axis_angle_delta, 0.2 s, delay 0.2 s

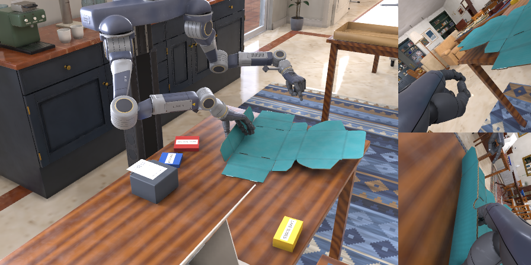R 471 46 790, 37 6 -93, -8 100 3, 96, tips 15 -12 123, 21 104 125, 4 106 125, -12 107 122, -28 103 103. L 413 525 786, 38 -14 -91, -85 32 -41, 0, tips 33 -78 94, 29 -110 121, 5 -40 64, -10 -37 59, -22 -37 55. Base. Camera 1415 -1046 1596, -64 60 -48, 69 72 -3

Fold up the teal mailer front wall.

right position: -0.1 0.0 -2.8; rotation: -0.70 0.12 -0.70 0.1; thumb: 0.0 0.1 0.0; index: 0.0 0.2 -0.1; middle: 0.0 0.0 0.0; ring: 0.0 0.0 0.0; little: 0.0 0.0 -0.1
left position: 0.0 0.0 0.0; thumb: 0.0 -0.1 0.0; index: 0.0 0.0 0.0; middle: 0.0 0.0 0.1; ring: 0.0 0.0 0.1; little: 0.1 0.0 0.0
base: 0.0 0.0 0.0
